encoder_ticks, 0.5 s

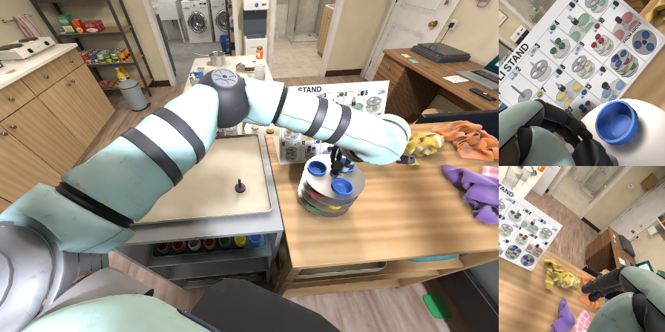R joints 15 138 13 93 156 -85 41, 393 -370 529, 0 0 -100, 100 0 0, 81, tips 13 -10 103, 18 89 104, 3 89 105. L joints 103 16 -90 78 98 -101 139, 517 -72 181, -1 -1 -100, -93 -36 1, 34, tips 12 -17 105, 20 -63 105, 6 -63 105. Torso joints 311. Base. Head 22 45. Camera 100 26 579, 61 26 -74, 37 -93 -3
2221,3621,2193,3101,3823,1081,2515,81,13,-10,103,18,89,104,3,89,105,3219,2228,1025,2931,3160,897,3630,34,12,-17,105,20,-63,105,6,-63,105,311,0,0,2048,2295,2558

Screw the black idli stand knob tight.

2219,3622,2195,3101,3824,1082,2515,81,13,-10,103,18,89,104,3,89,105,3189,2270,1051,2987,3077,966,3497,14,14,-34,101,19,-55,105,5,-55,104,311,0,0,2048,2294,2557
